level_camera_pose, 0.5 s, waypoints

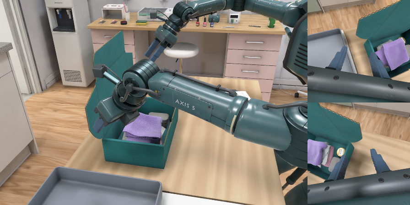R -26 386 1038, -62 76 -19, -29 0 96, 55. L -129 390 586, -47 77 43, 68 1 74, 54. Base. Camera 1411, -2 50 87, 100 3 0
R494596510438576481471500596055 L468597397453577543568501574054 B500500500

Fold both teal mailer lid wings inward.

R476600503438576481471500596055 L455602410
